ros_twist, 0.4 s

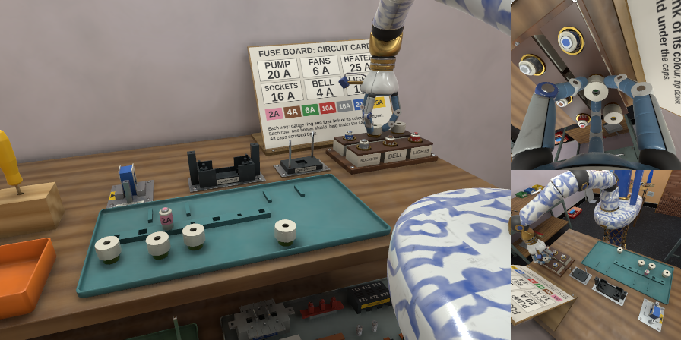R 664 -131 77, 0 2 -100, 55 -84 -1, 31, tips 0 -23 146, 21 11 146, -22 13 146. Base. Camera -110 384 371, 88 -21 -43, -24 -97 -4

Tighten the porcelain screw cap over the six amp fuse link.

twist: {linear: {x: -0.002, y: -0.002, z: -0.003}, angular: {x: -0.02, y: 0.04, z: -2.08}}
gripper: {position: 0.017}
thumb: {thumb_x: 0.000, thumb_y: 0.000, thumb_z: 0.000}
index: {index_x: -0.002, index_y: 0.002, index_z: 0.000}
middle: {middle_x: 0.000, middle_y: 0.000, middle_z: 0.000}
cmd_vel: {linear: {x: 0.000, y: 0.000}, angular: {z: 0.000}}
